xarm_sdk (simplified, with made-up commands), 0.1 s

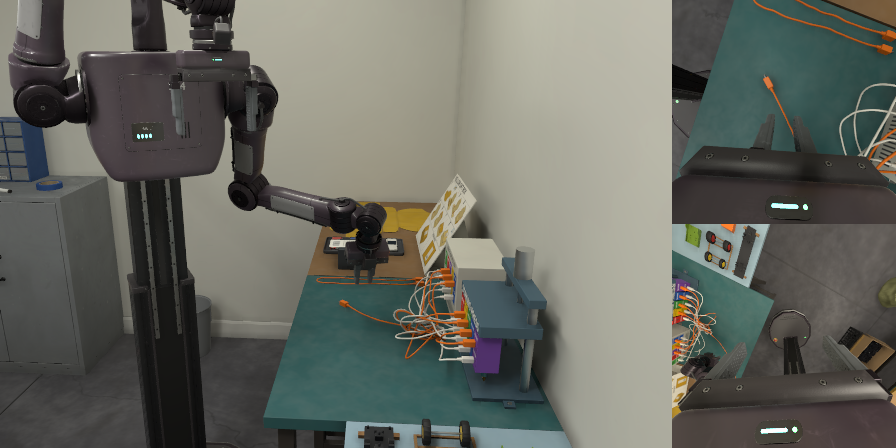R 442 36 592, 0 0 -100, 0 -100 0, 110. L 145 499 117, -36 11 -93, 29 96 0, 26. Base. Camera 1366 -211 706, -85 44 -29, 45 89 0
right.set_servo_cartesian([442.0, 35.7, 591.5, 179.9, 0.1, 0.0])
right.set_gripper_position(850)
left.set_servo_cartesian([144.9, 499.3, 117.0, 179.7, -22.1, 163.3])
left.set_gripper_position(199)
base.move(0.0, 0.0, 0.0)

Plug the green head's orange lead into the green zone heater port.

right.set_servo_cartesian([442.1, 36.0, 591.4, 179.9, 0.2, 0.0])
left.set_servo_cartesian([108.9, 496.0, 90.2, 179.8, -22.1, 183.3])
base.move(0.1, 0.1, 0.0)
